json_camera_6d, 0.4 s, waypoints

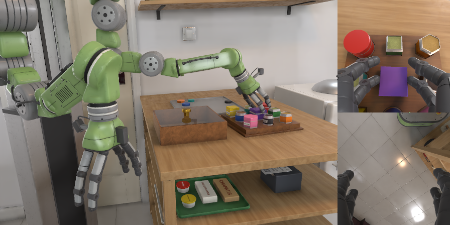R -124 154 582, 4 96 27, 49 -25 83, 126, tips 18 -74 147, 18 74 147, -18 74 147, -18 -74 147. L 390 -29 1140, 60 73 34, 22 25 -94, 45, tips 18 31 146, 18 -31 147, -18 -31 147, -18 31 146. Base. Camera 1226, -4 -96 -27
{"right": {"position": [-0.124, 0.154, 0.582], "rotation": [-0.870, -0.095, 0.483, 0.491, -0.252, 0.834], "gripper": 0.126, "thumb": [0.018, -0.074, 0.147], "index": [0.018, 0.074, 0.147], "middle": [-0.018, 0.074, 0.147], "ring": [-0.018, -0.074, 0.147]}, "left": {"position": [0.390, -0.029, 1.140], "rotation": [0.768, -0.640, 0.013, 0.225, 0.251, -0.942], "gripper": 0.045, "thumb": [0.018, 0.031, 0.146], "index": [0.018, -0.031, 0.147], "middle": [-0.018, -0.031, 0.147], "ring": [-0.018, 0.031, 0.146]}, "base": [0.000, 0.000, 0.000]}

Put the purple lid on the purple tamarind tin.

{"right": {"position": [-0.124, 0.155, 0.582], "rotation": [-0.866, -0.098, 0.491, 0.498, -0.255, 0.829], "gripper": 0.126, "thumb": [0.018, -0.074, 0.147], "index": [0.018, 0.074, 0.147], "middle": [-0.018, 0.074, 0.147], "ring": [-0.018, -0.074, 0.147]}, "left": {"position": [0.390, -0.025, 1.141], "rotation": [0.767, -0.641, 0.012, 0.224, 0.251, -0.942], "gripper": 0.064, "thumb": [0.018, 0.040, 0.146], "index": [0.018, -0.040, 0.147], "middle": [-0.018, -0.040, 0.146], "ring": [-0.018, 0.040, 0.147]}, "base": [0.000, 0.000, 0.001]}
